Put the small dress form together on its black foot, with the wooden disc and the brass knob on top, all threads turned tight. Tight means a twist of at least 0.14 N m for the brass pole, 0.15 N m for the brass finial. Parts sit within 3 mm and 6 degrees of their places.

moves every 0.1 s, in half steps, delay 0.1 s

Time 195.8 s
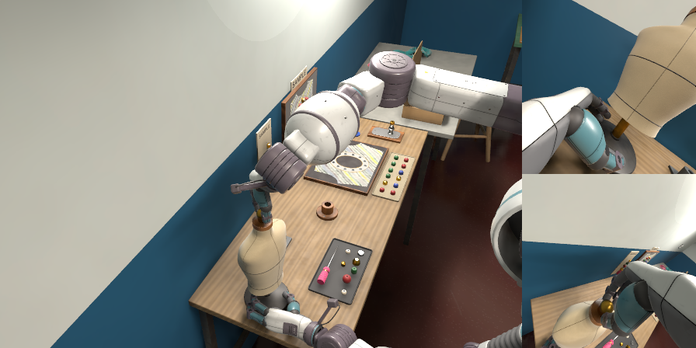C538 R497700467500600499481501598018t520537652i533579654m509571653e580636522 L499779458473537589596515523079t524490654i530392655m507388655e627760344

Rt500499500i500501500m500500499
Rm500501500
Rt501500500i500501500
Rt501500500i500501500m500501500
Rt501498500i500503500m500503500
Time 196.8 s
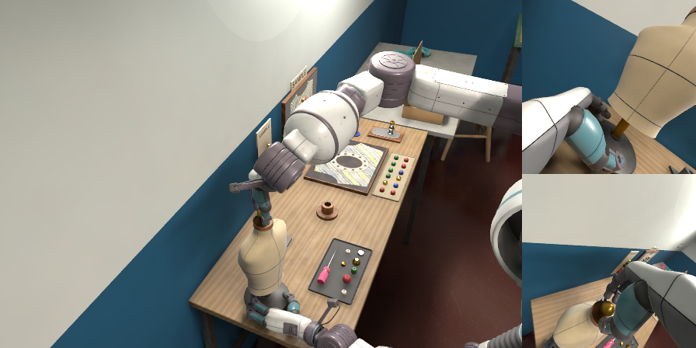C538 R496700467500600498482502598039t521528653i533587654m509588654e580636522 L499779458472537589596515524079t524490654i530392655m507389655e627761345

hold
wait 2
R498486500t500497500i500503500m500503500 L501494494
R500468500t500498500i500501500m500501500 L505482485t497503500i500498500m498501500
R505448503t500495500i500504500m500504500e507458504 L512478460t498506500i500496500m499499500
R516442509500500502500t500493500i500507500m500506500e516432511 L522482433i500495500m500497500
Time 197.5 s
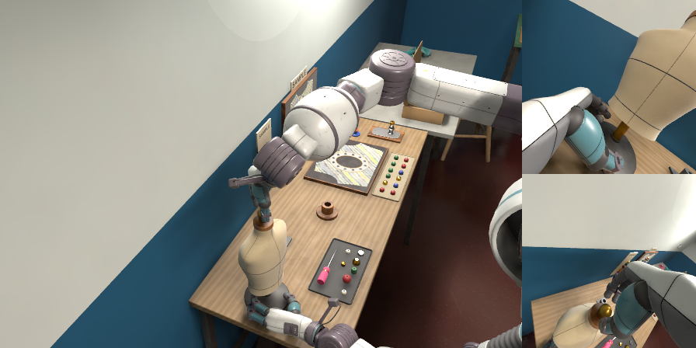C538 R496695468501600498482502598041t521527654i533589654m509589654e580635522 L500777456472537589596515524081t522492654i530391655m506390655e628760343

R535452519497498514500t500490500i500510500m500509500e536430544 L527486416
R553472531495496525500t500489500i500511500m500511500e556436575 L528480412
R566490544492494531500t500489500i500511500m500511500e570458596 L530466412
R573496552492494531500t500490500i500509500m500510500e577482603 L528450414
R577498551492494531500e581502604 L525442415
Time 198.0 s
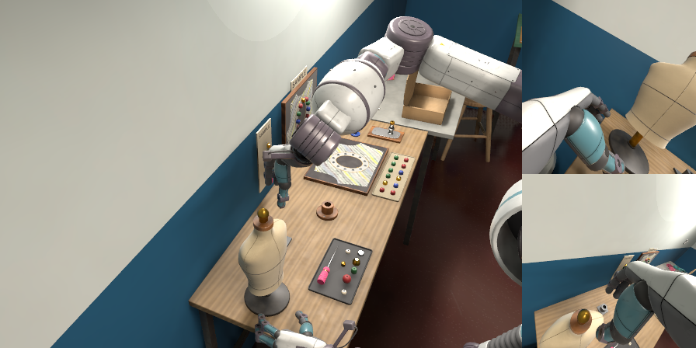C538 R507686474482598494478502598071t521512654i533604654m509604654e591619536 L507770434472538589596514524088t521496654i530387655m506388655e635751323

R576498546492494531500e582510596 L525442419
R571498541490494529500e582512586 L519452437
R566500538490494527500e579514575 L513468456
R549502532494496521500e562518558 L506484479
R532504523497498514500e541532541 L501496494
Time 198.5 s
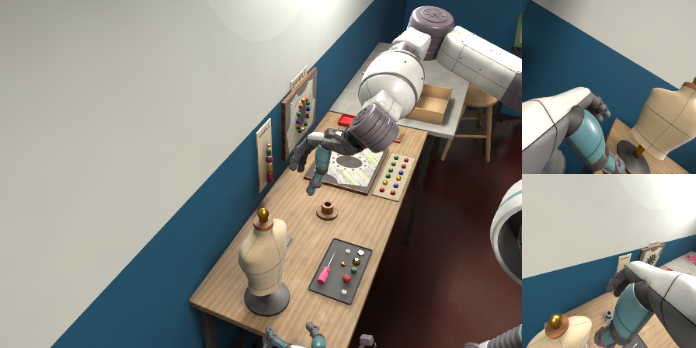C538 R524685484458590486473502596080t521508654i533607654m509608654e613621560 L512758418473538589596514523088t521496654i530387655m506388655e640736305

R514500511e520526522
Re505512507 L498504500500498500500
R498502498500500500500
hold
L500500500
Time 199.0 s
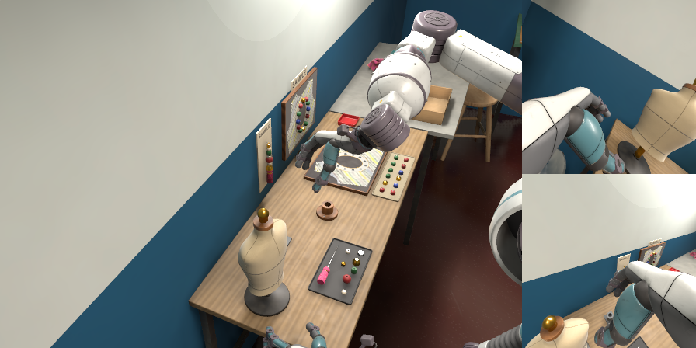C538 R528685487452586485472501596080t521508654i533608654m509608654e618625566 L512758418472537588596514524088t521496654i530387655m506388655e641736305

hold
hold
hold
hold
hold
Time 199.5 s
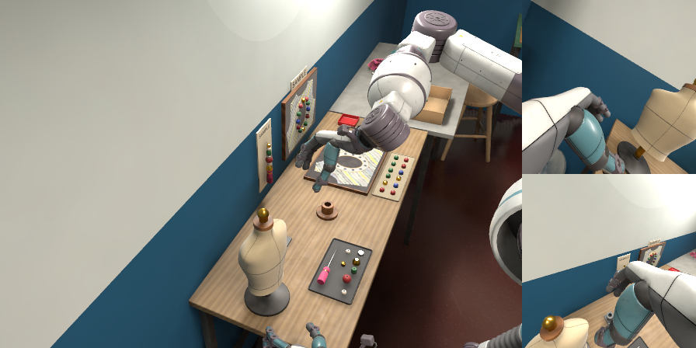C538 R528685487452586485472501596080t521508654i533608654m509608654e618625566 L512758418472537588596514524088t521496654i530387655m506388655e641736305

hold
hold
hold
hold
hold
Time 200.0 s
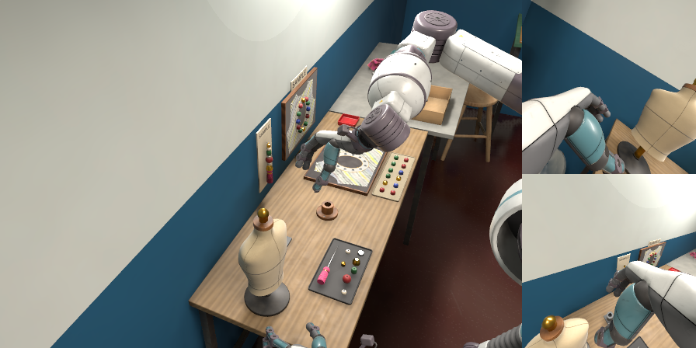C538 R528685487452586485472501596080t521508654i533608654m509608654e618625566 L512758418472537588596514524088t521496654i530387655m506388655e641736305

done
